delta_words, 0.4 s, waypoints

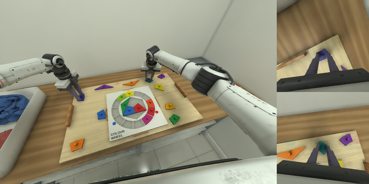R 84 474 579, 2 94 34, 100 0 -4, 32. L -396 483 397, 0 100 0, 4 0 100, 32. Base. Camera 522, 0 74 67, 100 0 0

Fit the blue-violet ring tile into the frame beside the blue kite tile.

R down 6 tipaway 0 B500500500
